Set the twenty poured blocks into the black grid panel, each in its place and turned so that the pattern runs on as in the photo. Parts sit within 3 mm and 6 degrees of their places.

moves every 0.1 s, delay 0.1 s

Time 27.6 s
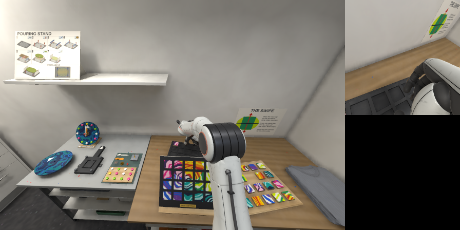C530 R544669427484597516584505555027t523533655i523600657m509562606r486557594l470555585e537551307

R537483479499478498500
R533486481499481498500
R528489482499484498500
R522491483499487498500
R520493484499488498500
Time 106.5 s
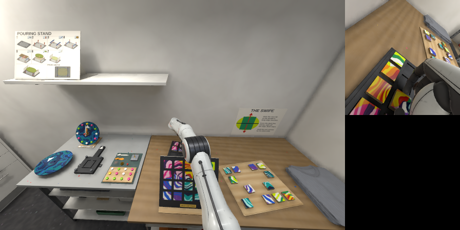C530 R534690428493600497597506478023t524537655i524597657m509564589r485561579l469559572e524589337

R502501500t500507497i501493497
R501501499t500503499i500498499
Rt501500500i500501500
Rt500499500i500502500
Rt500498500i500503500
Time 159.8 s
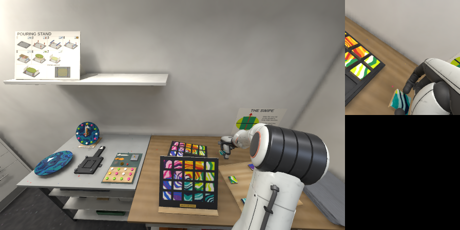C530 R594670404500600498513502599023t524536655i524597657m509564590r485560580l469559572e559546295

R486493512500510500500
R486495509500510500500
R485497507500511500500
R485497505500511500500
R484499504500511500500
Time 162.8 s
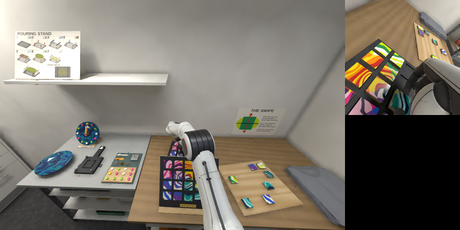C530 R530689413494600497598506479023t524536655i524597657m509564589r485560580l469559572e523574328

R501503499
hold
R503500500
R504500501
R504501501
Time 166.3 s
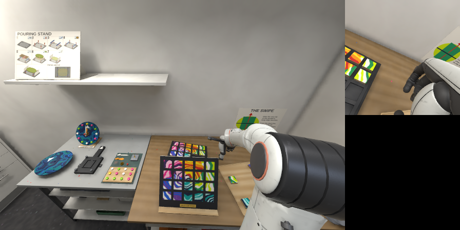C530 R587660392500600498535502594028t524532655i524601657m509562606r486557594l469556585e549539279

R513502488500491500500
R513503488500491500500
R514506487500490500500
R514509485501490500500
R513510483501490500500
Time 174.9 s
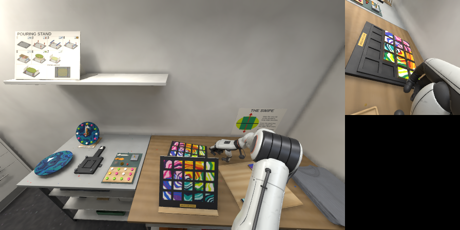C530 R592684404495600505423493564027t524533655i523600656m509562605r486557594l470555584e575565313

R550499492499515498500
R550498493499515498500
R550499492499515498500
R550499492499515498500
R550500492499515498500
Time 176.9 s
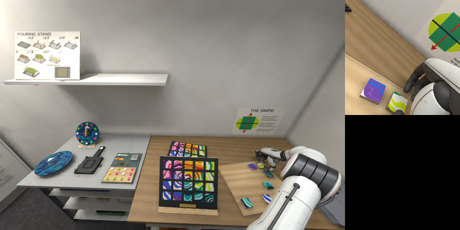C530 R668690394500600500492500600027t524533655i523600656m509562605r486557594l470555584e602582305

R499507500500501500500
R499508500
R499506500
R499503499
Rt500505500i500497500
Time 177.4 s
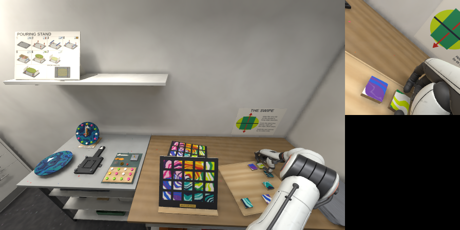C530 R668694394500600500493500600027t524533655i523600656m509562605r486557594l470555584e602583305

Rt500507500i500495500
hold
Rt500498500i500499500
Rt500502499i501497499m500500499r500500499l500500499
Rt500505498i501493498m500500496r500500496l501500496
Rt500509497i501492497m500500495l501501496
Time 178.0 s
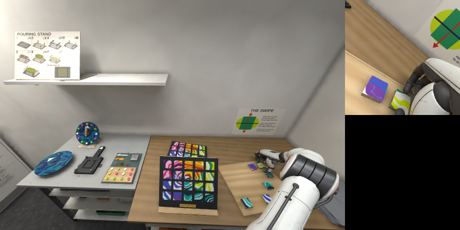C530 R668694394500600500493500600022t524536655i524597656m509562605r486557593l470555584e602583305

R499494499m500500495r500500496l501501496
R498489500500501499500t501510497i502491497m500500495r500500496l501501496
R493483502500504499500m500500496r500500496
R485481505500508500500m500500496r500501496l500501497
R475479509500513500500m500500496r500501496l500501497
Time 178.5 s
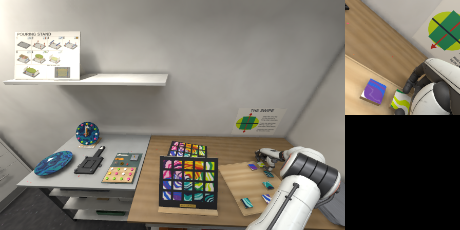C530 R667690394500600500495500600022t524537655i524597657m509562597r486557586l470557577e600580305

R466479513499518500500m500500496r499501496l500501497
R464481513499520500500m500501496r499501497l500501497
R466485511499518500500
R467487509499517500500m500502498r500502498l500501499
R470490508499515499500
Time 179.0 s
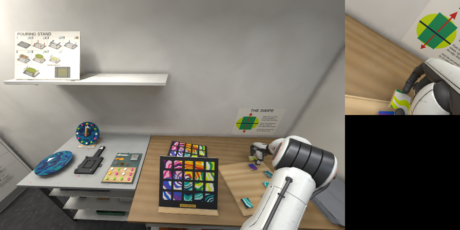C530 R650680401500600499530501595022t524537655i525597657m509563590r486558581l469559573e582562304

R475494506499513499500
R477497505499511500500r499502499
R478497505499511500500
R478498504499511500500
R477498503500511500500
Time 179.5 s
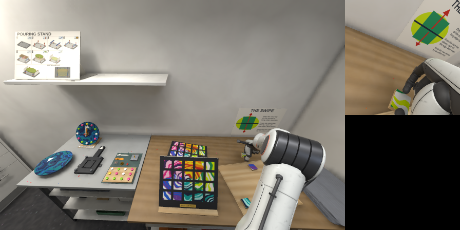C530 R637678404500600498552502586023t524537655i525597657m509564589r485561580l469559572e573556304

R478498502500510501500
R478498502499510501500
R476499502499512500500
R474500502499513500500
R473500502499512500500
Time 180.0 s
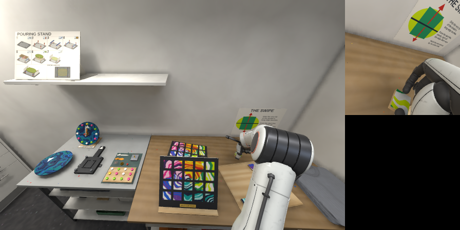C530 R626678406499600497567503574023t524537655i525597657m509564589r485561580l469559572e566554305

R465501501499515501500
R455502500499520501500
R448503500499524500500
R446504499498524500500
R445504499498524501500
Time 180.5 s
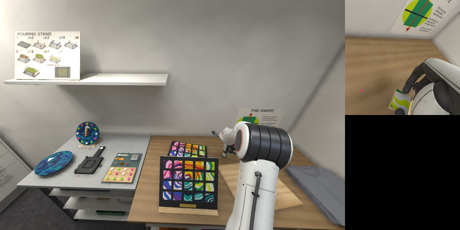C530 R605679406498600498588503548023t524537655i525597657m509564589r485561580l469559572e555553307

R444505499498525502500
R444505499498525502500
R444505500498524502500
R446508500499523503500
R454512500499520503500
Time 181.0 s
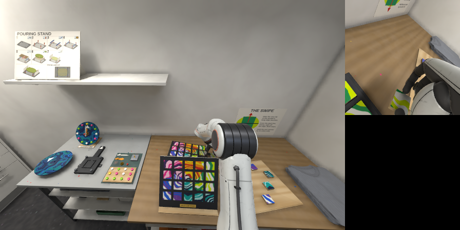C530 R575681406496600498600504503023t524537655i525597657m509564589r485561580l469559572e542557315

R467512500498515503500
R477510500498510502500
R489506499499505502500
R496503499
hold
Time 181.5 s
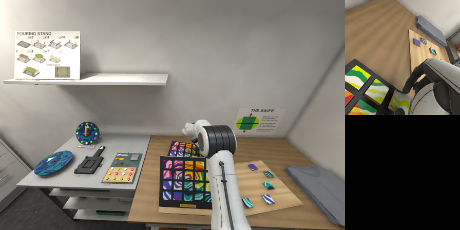C530 R559686407494600499597505478023t524537655i525597657m509564589r485561580l469559572e536564322

hold
hold
hold
hold
R501499499t502510497
hold
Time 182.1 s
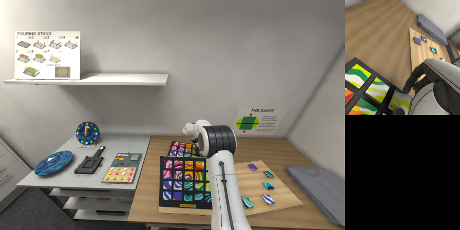C530 R559686407493600498597507478023t524537655i525597657m509564589r485561580l469559572e536565323

hold
R500500499
R500504498
R501508498499500501500
R501508498
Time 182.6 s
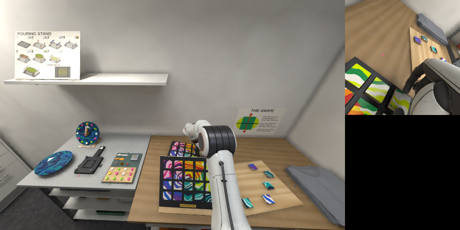C530 R559688406492600498597507478023t525537655i525597657m509564589r485561580l469559572e536565324

R501505499
R500503499
R501501500
R502500501
R504500501
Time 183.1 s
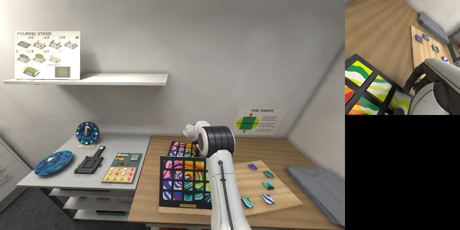C530 R559690407492600497597507478023t525537655i525597657m509564589r485561580l469559572e536566324

R503501500
R501501499t500507498i500493498
R501501499t500503499i500498499
Rt500499500i500501500
Ri500502500
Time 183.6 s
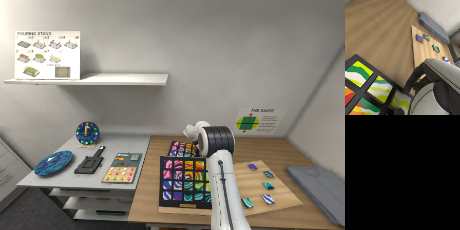C530 R560691407492600497597507478023t524536655i524597656m509564589r485561580l469559572e537567325

Rt500498500i500503500
Rt500497500i500503500
hold
Rm500498506r500497504l501498503
Rt499500499m500499508r501496505l501497505
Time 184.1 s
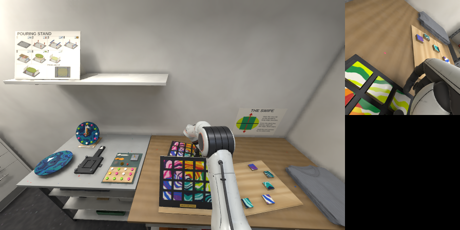C530 R560691407492600497597507478028t524533655i524600656m509564590r485561580l469559573e537567325

R500494499t499500499i499500500m500500508r500498508l501497508
R501489499m500500508r500499505
R506485495m500499507r500500503l500500504
R513485490499499500500m500499505r500500503l501500503
R522487483500498499500r500500503
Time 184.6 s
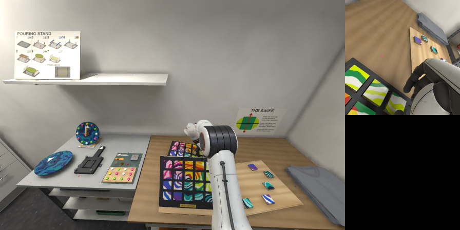C530 R563686405492600497597507479027t524533655i523600656m509562604r486557589l469556582e538563322

R531491478500498499500m500500501r500500503l501500502
R538494472500498499500r500500503
R543495469500497499500l500500501
R546496467500497498500
R545496468500497498500
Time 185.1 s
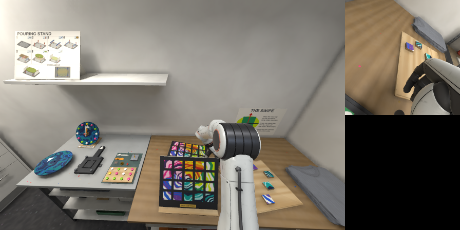C530 R584682390494600497599506484027t524533655i523600656m509562605r486557593l470556585e546554311

R545496468500497498500
R545496467501497498500
R544498466501497498500
R542499464500496498500
R542499462500496497500
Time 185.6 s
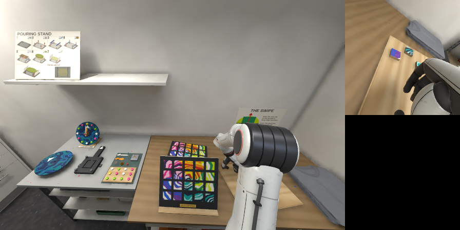C530 R608682373495600498600505491027t524533655i523600656m509562605r486557594l470556585e553547298

R539500461500495497500
R538501460500495498500
R538502459501495498500
R537506459501494497500
R536510459500494497500
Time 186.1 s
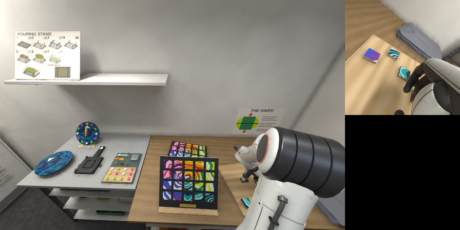C530 R629683351498600499600502502027t524533655i523600656m509562605r486557594l470556585e559543287

R532512464500495498500
R528511470500496498500
R519510479500498498500
R511507488500499498500
R505503495
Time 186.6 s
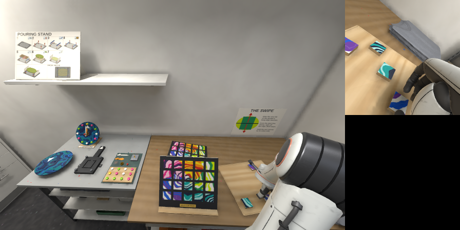C530 R641689338499600499600501509027t524533655i523600656m509562605r486557594l470556585e564544284

R502501498
hold
hold
hold
hold
R499499500
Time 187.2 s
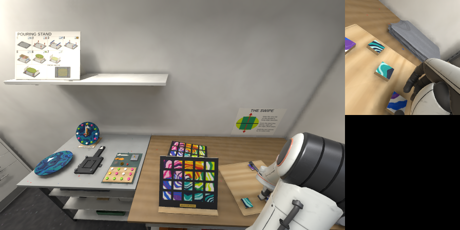C530 R642690337500600499600500509027t524533655i523600656m509562605r486557594l470556585e566544284

hold
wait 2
R499504500
R498508500
R498509500
R499507500
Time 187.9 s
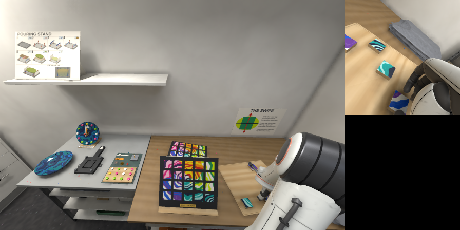C530 R642692337500600499600500509027t524533655i523600656m509562605r486557594l470556585e566545285

hold
R500501500
hold
Rt501507500i501495500
R499499499
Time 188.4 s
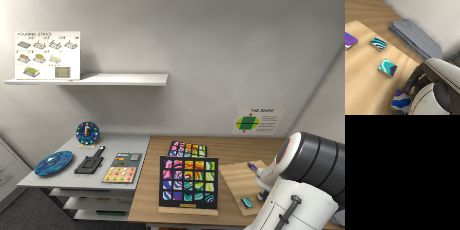C530 R642694337500600499600500509027t524533655i523600656m509562605r486557594l470556585e568545287

Ri500495500
Rt499500499i500498499
Rt500504498i501495498m500500497r500500497l501500498
Rt500507497i501492497m500499495r500500496l501501496
R500497500t501509497r500500496
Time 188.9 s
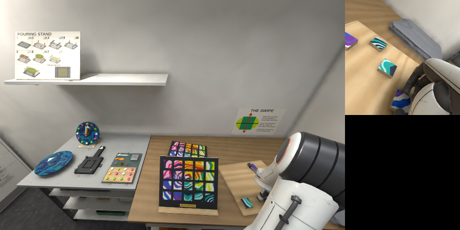C530 R641694337500600499600500509022t524536655i524597656m509562603r486557592l470556583e567545287

R500492500t501510497i502491497m500500495r500500496l501501496
R497487502m500500495r500500496l501501497
R493484507501501500500m500500496r500501496l501501497
R486484515500503500500m500500496r500501496l500501497
R478484524500505501500m500500496r500501496l500500497
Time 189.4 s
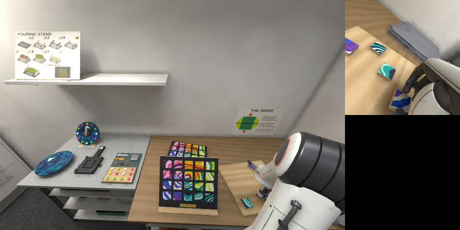C530 R639687341500600500600500507021t524537655i525597657m509561595r486558585l470558577e563543284

R471484531500506501500m500500496r499501496l500501497
R467484536500507501500m500501497l500501497
R463488539499508501500m500502498r499502498
R461493540499507502500
R460497538500507502500
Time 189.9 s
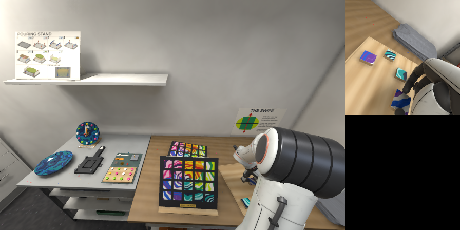C530 R623680358500600499600500494022t524537655i525597657m509563590r486560580l469559573e557543289

R459499535500506502500m500501499r500502499
R457499534500506502500
R456499533500505502500
R455499530500505502500
R453499527501504502500
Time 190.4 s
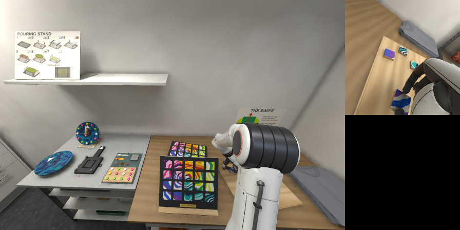C530 R597680377498600499598501481023t524537655i525597657m509564589r486561580l469559573e549548302

R452500524501503502500
R450500521500502502500
R449500519500501502500
R449501516
R449501513500500502500
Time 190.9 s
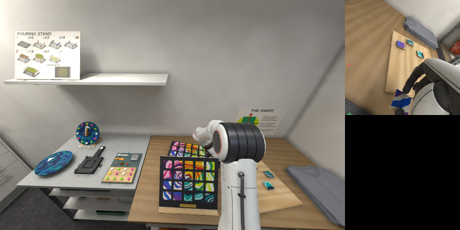C530 R573680388497600499597503478023t524537655i525597657m509564589r486561580l469559573e542552308

R448501512
R446501511
R446502510500499502500
R448502510
R449502510501499502500
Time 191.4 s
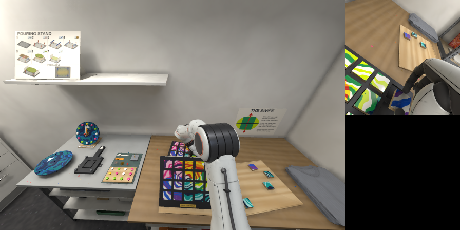C530 R542681395496600499597504478023t524537655i525597657m509564589r486561580l469559573e529557314

R447501511501499502500
R448501511500499502500
R449501512
R449501513500500502500
R453503513
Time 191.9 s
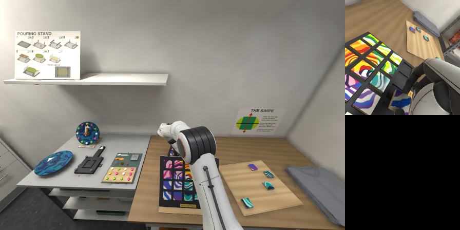C530 R513682401495600499598505479023t524537655i525597657m509564589r486561580l469559573e516566320

R460508511501500502500
R469510509
R480509506
R490505503
R497501501t502510497i500491497
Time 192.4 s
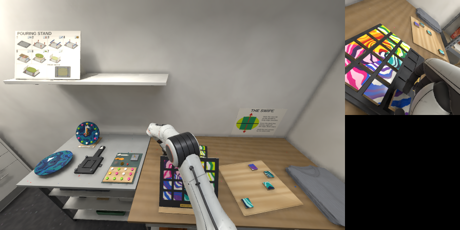C530 R498686405494600499597506478023t524537655i525597657m509564589r486561580l469559573e509575324

R500499500500500501500
hold
hold
R502504499499500501500
R503509499498499500500
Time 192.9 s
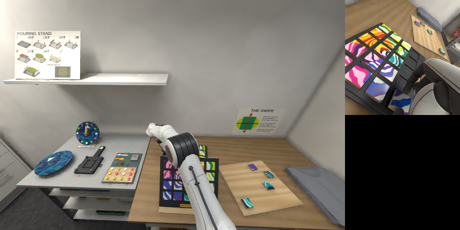C530 R497687406493600498597507478023t525537655i524597657m509564589r486561580l469559573e509576325

R503509499
R501505499
R501503499
hold
R503500501
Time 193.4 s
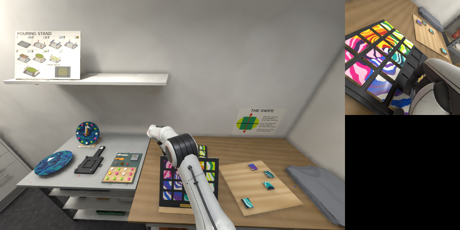C530 R498690405493600497598506479023t525537655i524597657m509564589r486561580l469559573e508578326

R505500501
R504501500
R502501500t500507498i501493498
Rt500503499i500498499
Rt501500500i500501500
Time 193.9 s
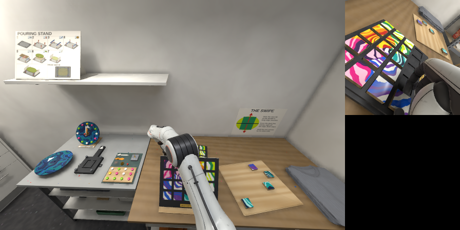C530 R499691406493600497598506479023t524536655i524597657m509564589r486561580l469559573e509578326

Rt501499500i500502500
R501499499t500498500i499503500
Rt500497500i500503500
Ri500502500
Rt499499500m500499505r500498503l500499502
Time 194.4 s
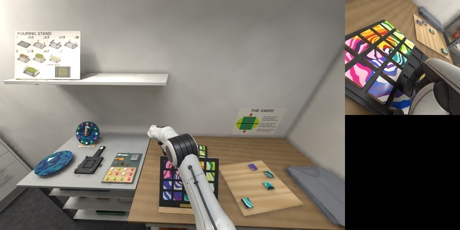C530 R499691406493600497598506479027t525534655i523600657m509564589r486561580l469559573e509578326

Rm500498510r500496505l501496504
R501494499m500497511r500496506l501498507
R502489499t499500499m500500508r500499508l501499504
R508485498m500500506r500500506l501500503
R516485497500499500500r500501505l500500502
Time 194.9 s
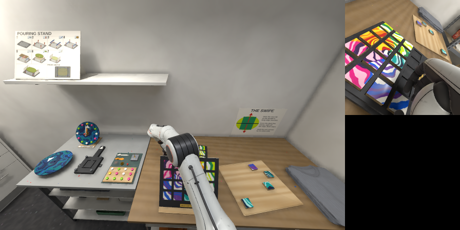C530 R500688406493600497598506479027t523533655i523601657m509562603r486557590l470556580e510576325

R527487497500498500500r500500503l500500502
R537491495500497500500m500500501r500500503l500500502
R546495494500496499500l501500502
R552497494500496499500l501500502
R554499494500496499500l501500502
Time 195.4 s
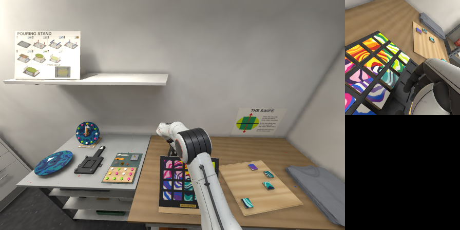C530 R521684404493600497599506485027t523533654i523601657m509562605r486557594l470556583e520566321

R554499493501496498500
R554499493501496498500
R555499494500496498500
R555499494500496498500
R554499493501496498500
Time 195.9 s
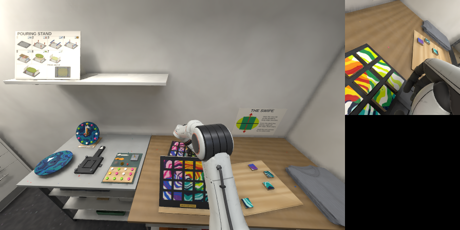C530 R547684401495600497600505493027t523533654i523601657m509562605r486557594l470556584e530560317

R554498493501496498500
R554499494501496498500
R554499494501496499500
R554499494501496499500
R555498494501496498500
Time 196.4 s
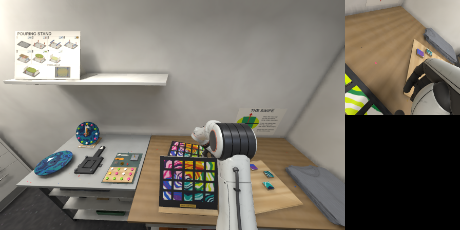C530 R576684398496600497600505501027t523533654i523601657m509562605r486557594l470556584e542555313

R554499493501496498500
R555499493501496498500
R554499494501496498500
R554499494501496498500
R554499494501496498500
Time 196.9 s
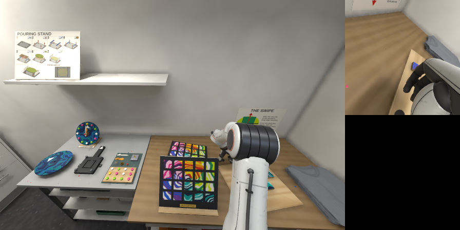C530 R609684395497600498599503510027t523533654i523601657m509562605r486557594l470556584e555554310

R554498494501496498500
R554499494501496498500
R555503493501496498500
R552507494501497498500
R548509495501497498500
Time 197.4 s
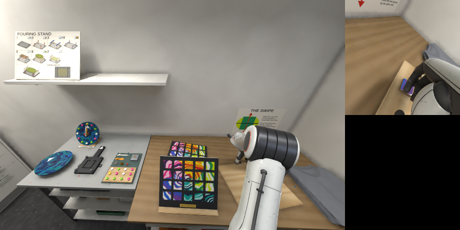C530 R635685392498600498598502517027t523533654i523601657m509562605r486557594l470556584e565557309

R539509496502497498500
R528508497
R516506498501499498500
R507502500
R502500499
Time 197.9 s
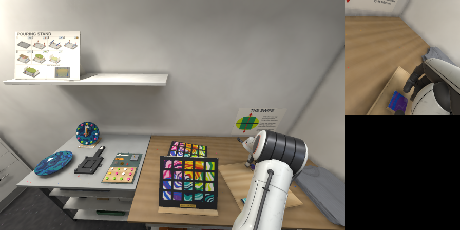C530 R651690391499600499598501522027t523533654i523601657m509562605r486557594l470556584e575562310

hold
hold
hold
hold
hold
R498499499
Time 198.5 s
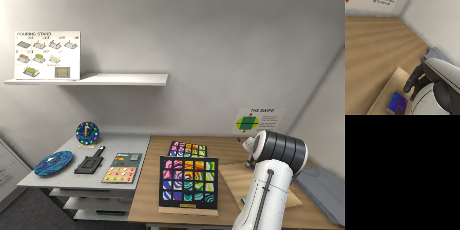C530 R651690391500600500598500521027t523533654i523601657m509562605r486557594l470556584e575562310

hold
R499498499
hold
hold
R500504499
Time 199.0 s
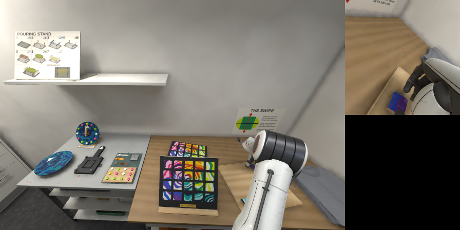C530 R651690391500600500598500521027t523533654i523601657m509562605r486557594l470556584e575562310

R500508499
R500508499
R500505499
R499503499
R499501499
